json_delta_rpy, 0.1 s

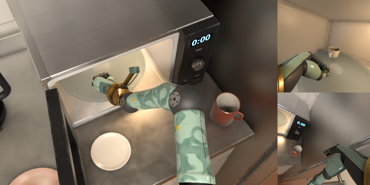R 338 30 340, 0 0 -100, 100 0 0, 81, tips 13 -10 103, 18 89 104, 3 90 105. L 461 528 48, 77 16 -62, 20 -98 0, 0, tips 12 -35 104, 18 -42 105, 4 -41 105. Camera -44 255 823, 52 17 -84, 32 -95 0

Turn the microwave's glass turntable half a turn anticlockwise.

{"right": {"position": {"x": 0.8, "y": -0.1, "z": -0.2}}, "left": {"position": {"x": -15.8, "y": 13.2, "z": -3.0}, "rotation": {"roll": -0.1, "pitch": 0.0, "yaw": 2.6}}}
